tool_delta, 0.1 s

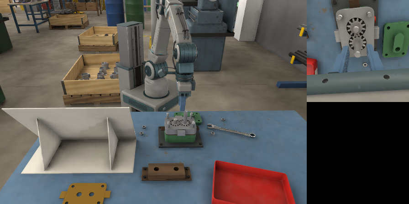R 113 466 761, -1 100 0, 0 0 100, 32. Base. Camera 635, -1 51 86, 100 1 0

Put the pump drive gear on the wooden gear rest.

R483497495500499500500 B500500500
